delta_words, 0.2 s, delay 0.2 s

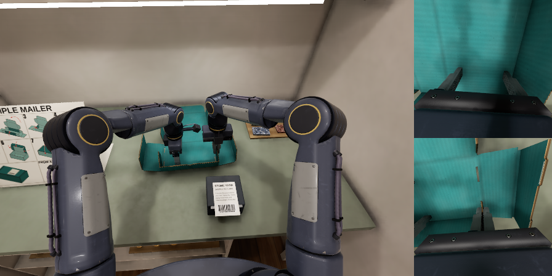R 39 592 501, 0 100 -5, 100 0 10, 3. L -124 631 507, 0 100 0, 9 0 -100, 88. Base. Head -4 46. Camera 1505, 0 72 69, 100 0 0

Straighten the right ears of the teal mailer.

R left 2 down 20 away 14 tipnear 1 cw 1 open 27 L left 1 down 12 near 2 tipaway 0 open 1 B500500500
